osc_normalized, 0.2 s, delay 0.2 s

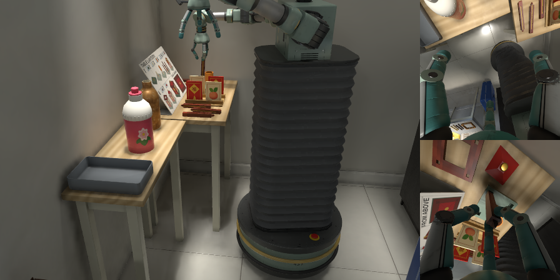R 443 -648 930, -1 -1 -100, -98 20 0, 28, tips 0 -31 147, 16 8 150, -16 7 149. L 448 68 1202, 0 0 -100, 0 -100 0, 142, tips 0 82 147, 71 -41 147, -71 -41 147. Base. Camera 435 1537 1465, -1 -89 -45, -100 2 -2

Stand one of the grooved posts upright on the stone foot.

[-0.002, 0.003, -0.031, 0.002, 0.001, 0.011, 0.82, 0.000, 0.000, 0.000, 0.000, 0.000, 0.000, 0.000, 0.000, 0.000, 0.000, 0.000, 0.000, 0.000, 0.000, 0.000, -1.00, 0.000, 0.000, 0.000, 0.000, 0.000, 0.000, 0.000, 0.000, 0.000, 0.000, 0.000, 0.000]
